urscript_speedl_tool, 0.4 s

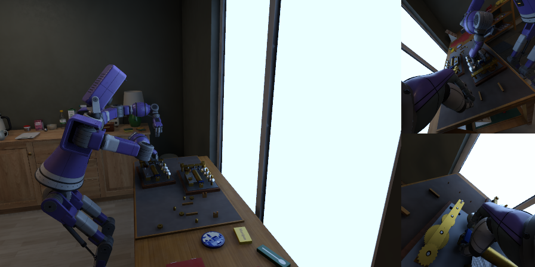R -339 668 1635, 1 100 -3, 94 0 34, 26, tips 15 18 124, 15 75 125, 6 43 74, -10 40 66. L -345 544 1911, 0 100 0, -42 0 91, 0, tips 15 -41 124, 23 -50 125, 6 -50 125, -10 -41 61. Base. Camera 748, 0 27 96, 100 0 0

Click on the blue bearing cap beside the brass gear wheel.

speedl(in_tool([-0.004, 0.000, -0.047, 0.00, 0.02, 0.00]), a=5) # right
rq_move(201) # right
set_thumb([0.000, 0.011, -0.001]) # right
set_index([0.000, -0.010, 0.000]) # right
set_middle([0.000, 0.000, 0.000]) # right
set_ring([0.000, 0.000, 0.000]) # right
speedl(in_tool([0.000, 0.000, 0.000, 0.00, 0.00, 0.00]), a=5) # left
rq_move(255) # left
set_thumb([0.000, 0.000, 0.000]) # left
set_index([0.000, 0.000, 0.000]) # left
set_middle([0.000, 0.000, 0.000]) # left
set_ring([0.000, 0.000, 0.000]) # left
set_base([0.000, 0.000, 0.000])
